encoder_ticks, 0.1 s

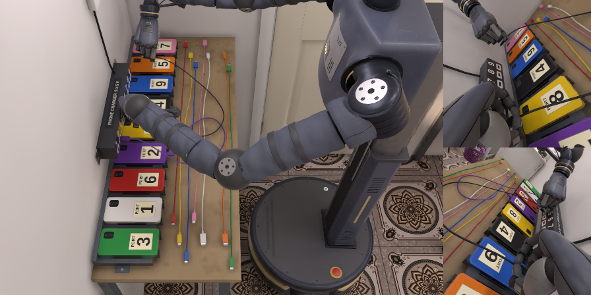R joints 53 26 -24 43 75 -90 -96, 634 -280 121, 11 5 -99, -1 100 5, 0, tips 18 40 107, 20 53 109, 7 45 62, -10 44 56, -22 42 51. L joints 60 13 -66 60 76 -49 -53, 654 -11 114, 28 0 -96, -15 99 -4, 0, tips 18 -41 107, 19 -53 108, 7 -45 62, -10 -44 56, -22 -42 51. Torso joints 820. Base. Camera 368 805 1144, 2 -58 -82, -100 -3 0
2652,2343,1778,2541,2897,1027,955,0,18,40,107,20,53,109,7,45,62,-10,44,56,-22,42,51,2726,2201,1297,2730,2908,1487,1450,0,18,-41,107,19,-53,108,7,-45,62,-10,-44,56,-22,-42,51,820,0,0,2048

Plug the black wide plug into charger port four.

2655,2341,1777,2535,2896,1028,952,0,19,52,100,21,43,102,7,45,63,-10,44,56,-21,42,51,2727,2198,1298,2721,2910,1488,1444,0,21,-63,91,23,-33,93,7,-45,62,-11,-44,55,-22,-42,50,820,0,0,2048
